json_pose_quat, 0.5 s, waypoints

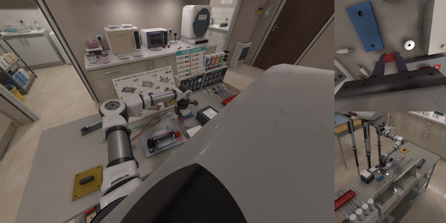R 539 -470 29, 0 1 -100, -94 33 0, 29. Base. Camera 230 -56 596, 53 -49 -69, -68 -73 0
{"arm": {"position": [0.539, -0.470, 0.029], "rotation": [0.003, -0.578, 0.816, 0.002], "gripper": 0.029}, "base": [0.000, 0.000, 0.000]}

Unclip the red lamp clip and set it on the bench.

{"arm": {"position": [0.538, -0.469, 0.019], "rotation": [0.002, -0.576, 0.817, 0.001], "gripper": 0.019}}
